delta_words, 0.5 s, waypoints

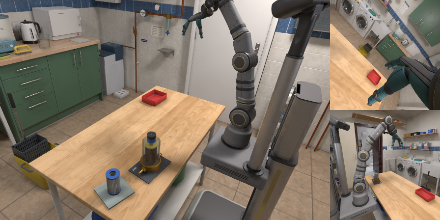R 151 209 1114, 0 100 0, -86 0 50, 81, tips 13 -10 103, 18 89 104, 3 90 105. Base. Camera 1558, 3 50 86, 100 -6 0

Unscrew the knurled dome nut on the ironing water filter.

R left 11 up 8 near 31 cw 3 close 17t500510501i500487501m500486500 B500500500
